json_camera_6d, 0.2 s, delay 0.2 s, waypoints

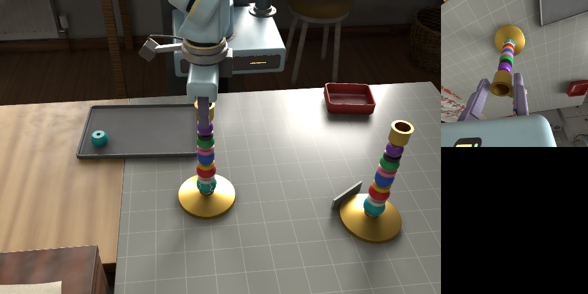R -24 -74 740, -1 74 67, 4 -67 74, 44. Camera 656, 0 -74 -67
{"arm": {"position": [-0.024, -0.074, 0.740], "rotation": [-0.999, -0.028, 0.022, 0.035, -0.667, 0.744], "gripper": 0.044}}

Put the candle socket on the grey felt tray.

{"arm": {"position": [-0.010, -0.068, 0.735], "rotation": [-0.625, -0.524, 0.579, 0.780, -0.420, 0.463], "gripper": 0.044}}
